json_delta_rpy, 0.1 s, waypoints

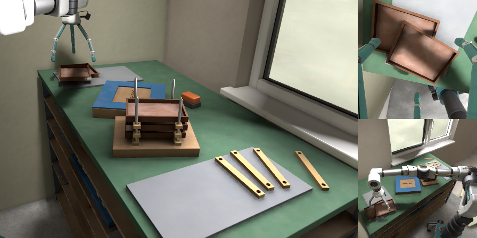R 707 111 905, 0 0 -100, -77 -64 0, 175, tips 0 -94 200, 82 47 200, -82 47 200. Base. Camera -362 -807 1290, 84 31 -44, 38 -92 8

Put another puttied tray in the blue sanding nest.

{"arm": {"position": {"x": 0.4, "y": 0.7, "z": -0.1}, "rotation": {"roll": -0.1, "pitch": 0.1, "yaw": -0.3}, "thumb": {"thumb_x": 0.0, "thumb_y": 0.1, "thumb_z": 0.0}, "index": {"index_x": -0.2, "index_y": -0.3, "index_z": 0.1}, "middle": {"middle_x": 0.0, "middle_y": -0.1, "middle_z": 0.1}}, "base": {"forward": -0.2, "left": 0.1, "turn_left": -0.1}}
